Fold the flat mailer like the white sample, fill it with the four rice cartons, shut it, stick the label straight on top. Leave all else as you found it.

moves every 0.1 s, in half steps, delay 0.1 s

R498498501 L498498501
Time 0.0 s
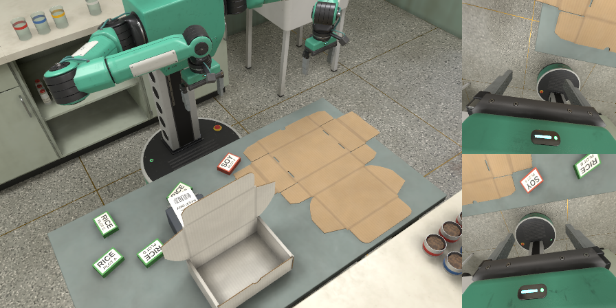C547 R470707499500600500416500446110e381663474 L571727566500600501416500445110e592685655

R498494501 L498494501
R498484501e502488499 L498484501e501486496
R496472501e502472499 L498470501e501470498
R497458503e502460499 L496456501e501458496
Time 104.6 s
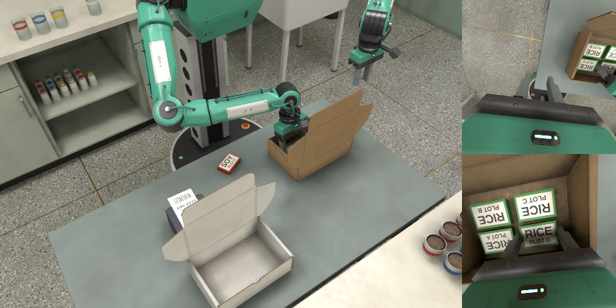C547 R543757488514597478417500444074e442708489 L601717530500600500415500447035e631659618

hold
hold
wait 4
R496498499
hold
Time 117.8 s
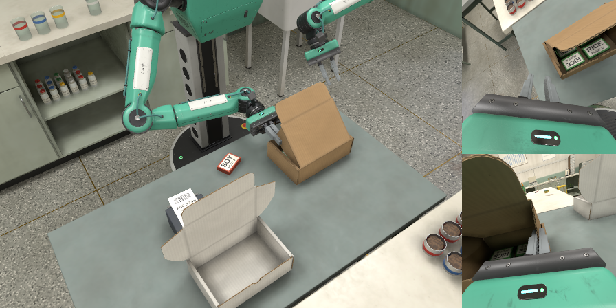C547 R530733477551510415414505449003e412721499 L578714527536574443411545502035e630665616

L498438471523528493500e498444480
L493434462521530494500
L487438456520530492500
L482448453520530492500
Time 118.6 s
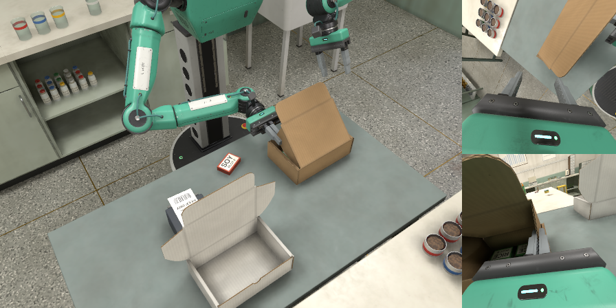C547 R530733477551510415414504449003e412721499 L573694510525587458428545553070e624646600

L448522447520530492500e456496423
L448524447519530492500e453498426
L452532473515522495500e462508444
L460544514511510501500e484522475
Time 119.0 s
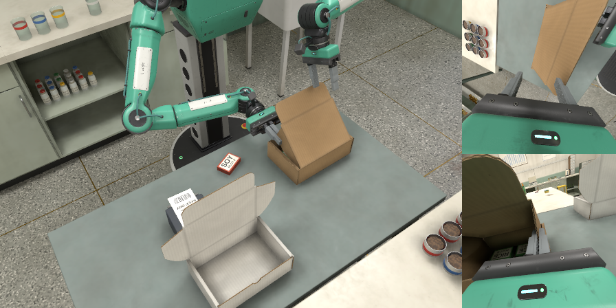C547 R530733477551510415414504449003e412721499 L563699498521592467445539574070e615645584

L473560535506502505500e502528499
L484576532506500507496e502542499
L496582514510500505500e498546494
R500494500502502499517 L507578494511500507505
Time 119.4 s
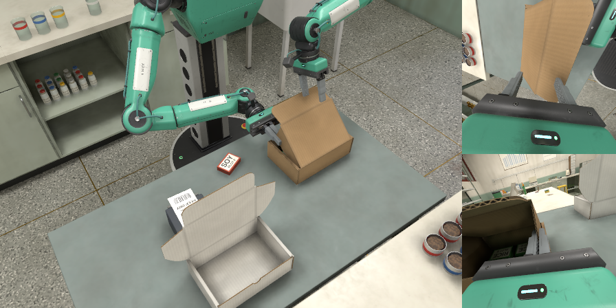C547 R530733477552510415414504449003e412722499 L557711502518595473448533579065e613651581

L506552492513500509500
L501510502518500511500
R484494522502498501500 L497482509519500513500
R459488552502496501500 L495474512521498515500
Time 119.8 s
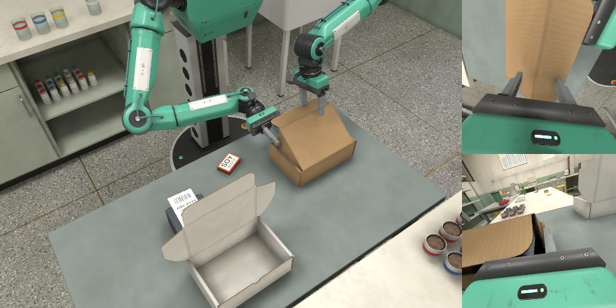C547 R530733477551510415414505449020e412721499 L557721501511598483446520582070e612656579

R448482551509496508500e458486500 L496480507516498510500
R454478522520496517500e463466482 L497490505506500505500
R463476494525494522500e466452471 L499498502
R464474486528494523500
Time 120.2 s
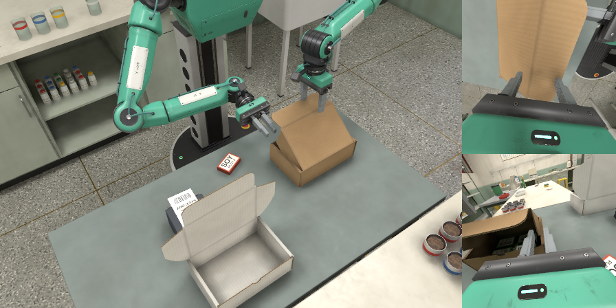C547 R521730484552520417415504447020e405718499 L556717502504600494445507583070e612656578

R470472482528494525500
R477474480528496525500
R492472473530496522500
R510470464532498522500 L501498502500500500500
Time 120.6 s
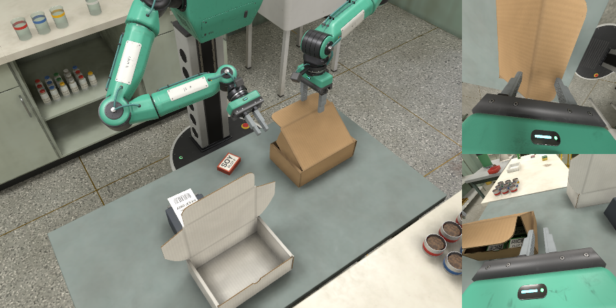C547 R514724480550546426417500444020e399707492 L556717502504600494445507583070e612656578

R524470455532500522500
R534472454531500520540e558458464
R542478458531500520540e565462466
R547484461531500520540
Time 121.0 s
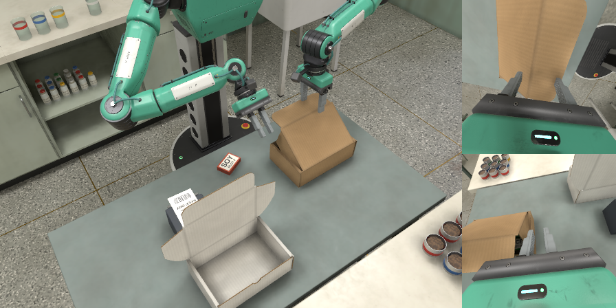C547 R519719470541568440417500444030e407698485 L556717502504600494445507583070e612656578

R559500466532500522540
R575518473532498522540
R587532478531498520523
R591540483529500519500
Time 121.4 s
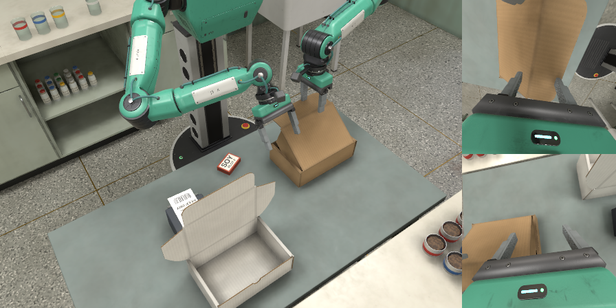C547 R532719462529586458418500443106e426694480 L556717502504600494445507583070e612656578

R574536488521500515500
R544524495511500507500
R518512499
R504504501500500500500
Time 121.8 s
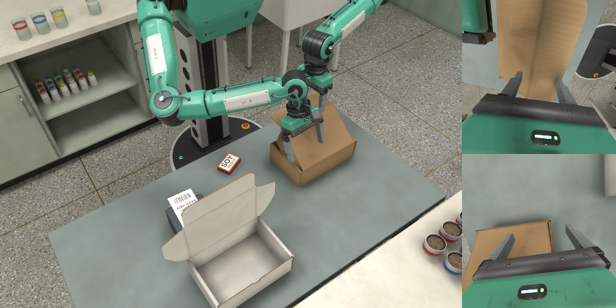C547 R547726459519595473418500443110e445693482 L557717502504600494444507583070e612656578

hold
hold
hold
hold
R527518498511502507500
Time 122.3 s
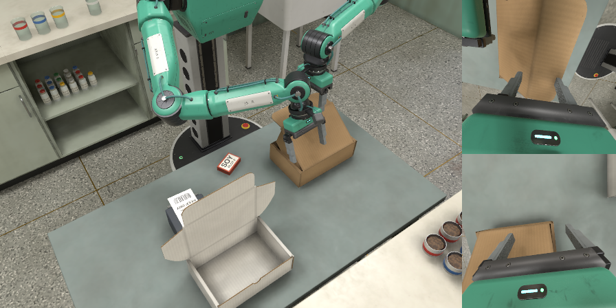C547 R548727459519595473418500443110e446693482 L556717502504600494445507583070e612656578

R555538494521502515500
R567546493527502519500
R559546495526502517500 L502506499
R535552504524502516500 L502530491497502497500
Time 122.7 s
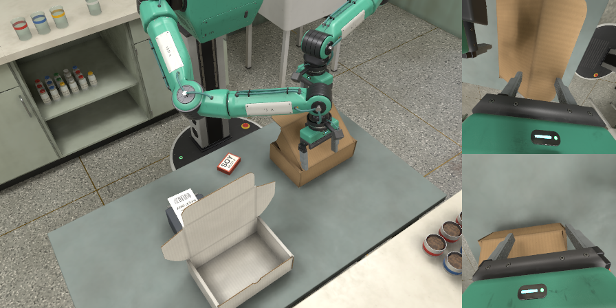C547 R558735457508599488417500445110e461691486 L556717502504600494445507583070e612656578

R509554510519502513500 L503556482494504495495
R495544510511500507500 L503552482487504491500
R489530512 L504534486479500485496
R489518514 L505518490471500481500
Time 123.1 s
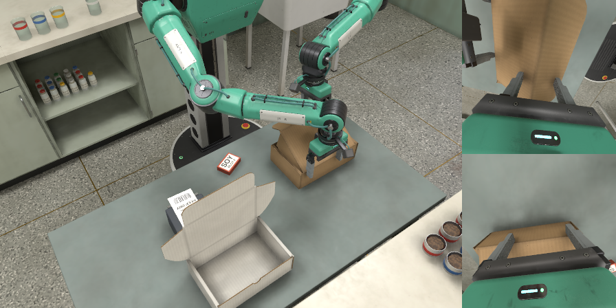C547 R561745458501600500416500446110e473691491 L557727499508599488447515583062e611660577

R493510511 L507514489469500480496e507502508
L508510491467500481500e504500505
L506506492469498480496e503500503
L503506497479498485500
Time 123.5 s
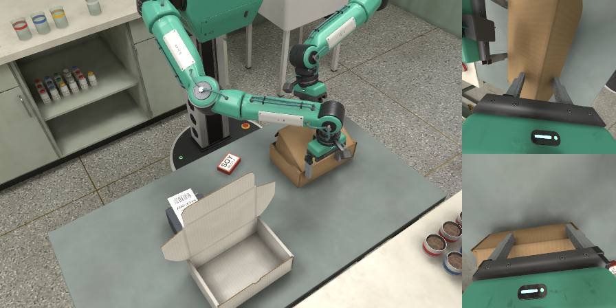C547 R561746459501600500416500446110e472692491 L558730497521592467451539578055e612660579

L500508500489500493496
L499514502495500497500
L499518502495500497496
L499522502495500497500
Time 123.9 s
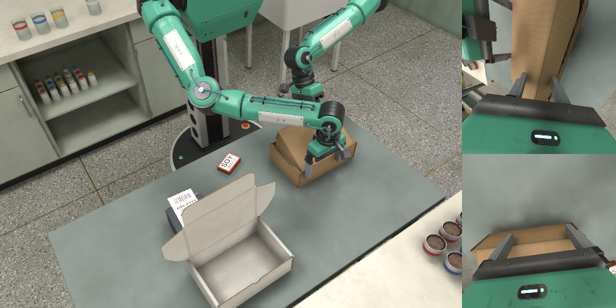C547 R561746459500600500416500446110e472692491 L558732497526588460453547574048e612661579

L497520505498500499506
L495520510511498507500
L490518516524498516510
L489518518531500520500
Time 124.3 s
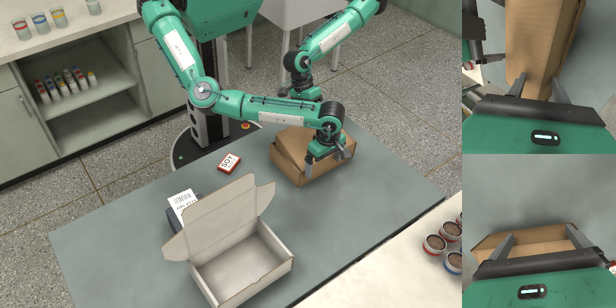C547 R561747459500600500416500446110e472693491 L558736499524590463451544576060e612664579

R494492500 L489518518531500520500
R480464483 L491522513524500516500
R465436467e480466475 L492526509514500511500
R449426463 L495528506
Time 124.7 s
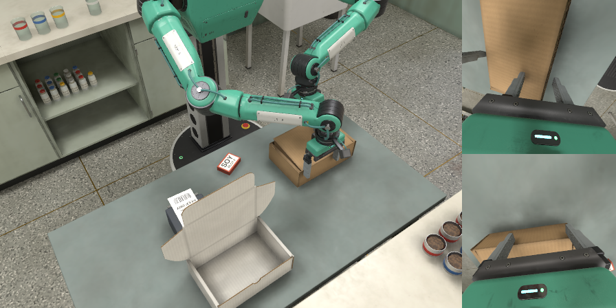C547 R558742457500600500416500445110e471692490 L556740501512597481447523582060e611666578

R441432472 L497528503502500501500
R460458485 L499518502
R486484496
hold
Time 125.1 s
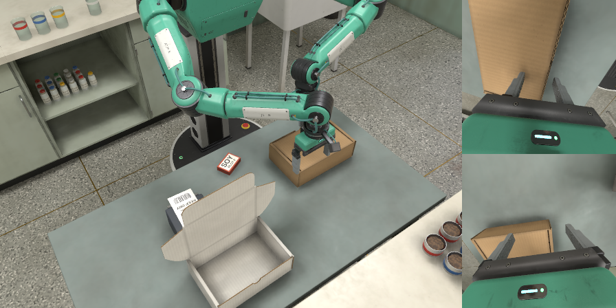C547 R549731452500600500416500445110e462687484 L556744502512598482447522582060e611669578

R500500500
hold
hold
R464494507489490503460 L503466503507500504500e501480498
R430490511479478506460 L511426503513500509460e509456503
